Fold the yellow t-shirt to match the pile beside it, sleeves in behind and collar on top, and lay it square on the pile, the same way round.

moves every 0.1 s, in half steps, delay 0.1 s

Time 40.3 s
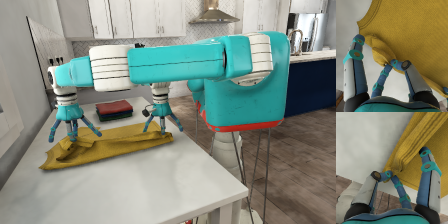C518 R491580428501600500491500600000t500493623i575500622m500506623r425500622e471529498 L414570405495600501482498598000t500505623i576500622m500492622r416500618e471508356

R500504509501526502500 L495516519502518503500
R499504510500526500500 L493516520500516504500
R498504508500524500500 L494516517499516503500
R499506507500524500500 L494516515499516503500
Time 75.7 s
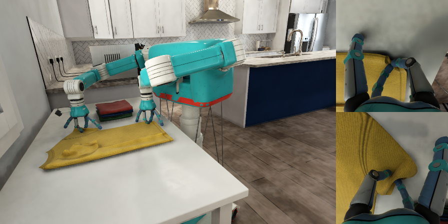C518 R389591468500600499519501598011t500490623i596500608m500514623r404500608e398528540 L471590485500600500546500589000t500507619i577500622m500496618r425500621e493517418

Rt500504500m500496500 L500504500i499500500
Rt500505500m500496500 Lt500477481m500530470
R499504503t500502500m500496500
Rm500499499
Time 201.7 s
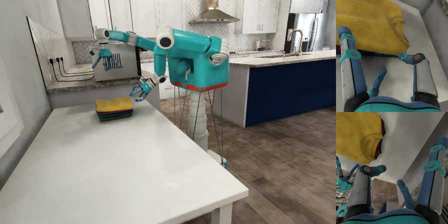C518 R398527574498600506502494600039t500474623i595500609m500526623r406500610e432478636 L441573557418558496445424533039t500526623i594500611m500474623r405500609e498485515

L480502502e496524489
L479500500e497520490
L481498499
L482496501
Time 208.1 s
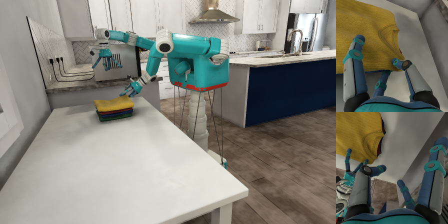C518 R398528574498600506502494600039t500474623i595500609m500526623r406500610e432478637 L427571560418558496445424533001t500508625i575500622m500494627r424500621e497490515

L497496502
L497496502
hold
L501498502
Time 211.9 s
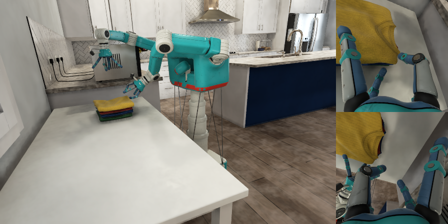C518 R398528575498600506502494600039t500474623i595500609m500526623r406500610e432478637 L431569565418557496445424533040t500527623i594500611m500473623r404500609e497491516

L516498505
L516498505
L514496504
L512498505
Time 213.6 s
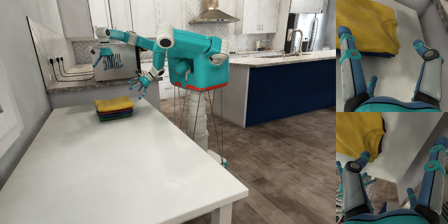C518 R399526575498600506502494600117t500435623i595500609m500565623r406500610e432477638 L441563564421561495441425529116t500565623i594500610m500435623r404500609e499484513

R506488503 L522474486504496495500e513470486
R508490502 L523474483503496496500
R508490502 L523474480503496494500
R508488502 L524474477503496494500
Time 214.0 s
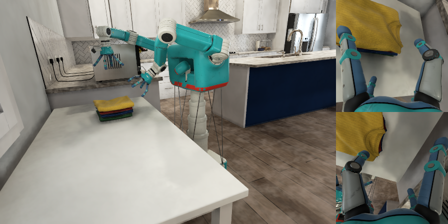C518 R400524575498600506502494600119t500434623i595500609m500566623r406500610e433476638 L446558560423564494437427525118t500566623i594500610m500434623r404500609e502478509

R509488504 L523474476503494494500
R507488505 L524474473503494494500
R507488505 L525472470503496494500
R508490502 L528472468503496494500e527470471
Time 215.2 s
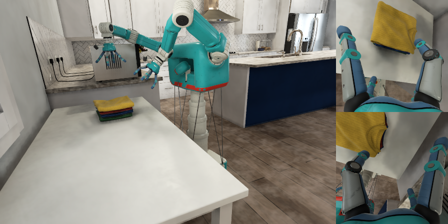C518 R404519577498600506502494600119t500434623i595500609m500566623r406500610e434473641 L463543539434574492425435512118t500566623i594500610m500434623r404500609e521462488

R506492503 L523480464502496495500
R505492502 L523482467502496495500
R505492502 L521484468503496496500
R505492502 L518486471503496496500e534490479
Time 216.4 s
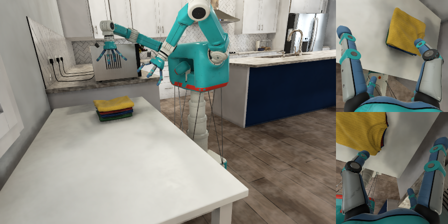C518 R406516577498600506502495600119t500434623i595500609m500566623r406500610e434472642 L471538526439579491421439505118t500566623i594500610m500434623r404500609e536458477

hold
hold
hold
hold
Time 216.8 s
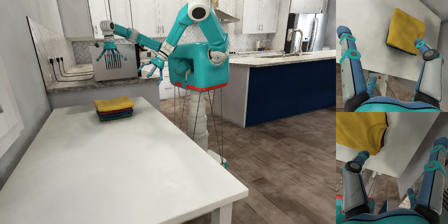C518 R406516577498600506502495600119t500434623i595500609m500566623r406500610e434472642 L471538526439579491421439505118t500566623i594500610m500434623r404500609e536458477

done
